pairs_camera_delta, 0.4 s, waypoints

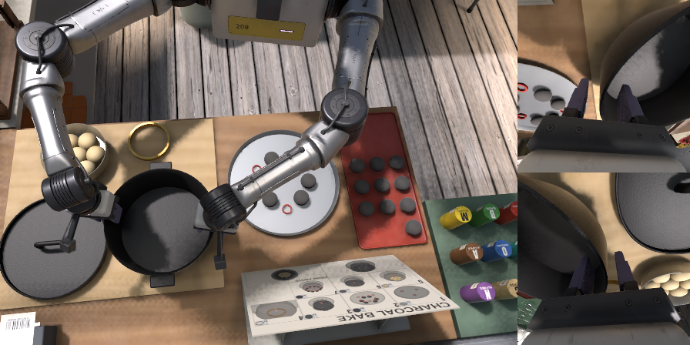R -363 99 948, 11 38 92, -99 -6 14, 36. L -111 128 954, -23 34 91, -97 -18 -18, 46. Base. Camera 1075, 6 -37 -93

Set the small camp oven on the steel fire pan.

R: position x=+2 y=+7 z=+17 rotation rx=-0.1 ry=+0.0 rz=+0.0 | L: position x=-4 y=+7 z=+18 rotation rx=-0.1 ry=+0.0 rz=+0.0 grip=-10 | base forward=+0 left=+0 turn_left=+0.0
